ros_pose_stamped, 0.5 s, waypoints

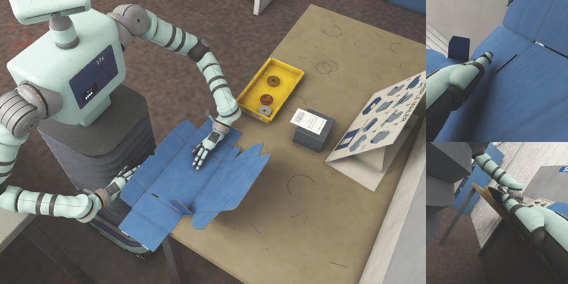R 226 -124 861, -1 59 -81, 40 74 54, 24, tips 47 87 62, 22 121 81, 3 126 88. L 405 108 865, -6 -31 -95, -8 95 -30, 25, tips 46 -87 62, 22 -121 81, 3 -130 85. Base. Camera 815 -519 2063, -29 48 -83, 85 52 0
right_pose: {position: {x: 0.2258, y: -0.1242, z: 0.8608}, orientation: {x: -0.193, y: -0.930, z: -0.304, w: 0.070}}
right_gripper: {position: 0.0237}
right_thumb: {thumb_x: 0.0467, thumb_y: 0.0873, thumb_z: 0.0623}
right_index: {index_x: 0.0223, index_y: 0.1209, index_z: 0.0813}
right_middle: {middle_x: 0.0027, middle_y: 0.1262, middle_z: 0.0885}
left_pose: {position: {x: 0.4051, y: 0.1078, z: 0.8649}, orientation: {x: 0.034, y: -0.987, z: 0.154, w: 0.035}}
left_gripper: {position: 0.0254}
left_thumb: {thumb_x: 0.0465, thumb_y: -0.0872, thumb_z: 0.0625}
left_index: {index_x: 0.0225, index_y: -0.1209, index_z: 0.0812}
left_middle: {middle_x: 0.0028, middle_y: -0.1296, middle_z: 0.0846}
base: {forward: 0.0000, left: 0.0000, turn_left: 0.000}

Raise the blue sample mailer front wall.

right_pose: {position: {x: 0.2725, y: -0.1386, z: 0.9088}, orientation: {x: -0.164, y: -0.965, z: -0.195, w: 0.059}}
right_gripper: {position: 0.0254}
right_thumb: {thumb_x: 0.0467, thumb_y: 0.0868, thumb_z: 0.0623}
right_middle: {middle_x: 0.0044, middle_y: 0.1310, middle_z: 0.0835}
left_pose: {position: {x: 0.4042, y: 0.1114, z: 0.8533}, orientation: {x: 0.042, y: -0.990, z: 0.125, w: 0.045}}
left_gripper: {position: 0.0100}
left_thumb: {thumb_x: 0.0463, thumb_y: -0.0873, thumb_z: 0.0625}
left_index: {index_x: 0.0230, index_y: -0.1204, index_z: 0.0816}
left_middle: {middle_x: -0.0022, middle_y: -0.0976, middle_z: 0.1066}
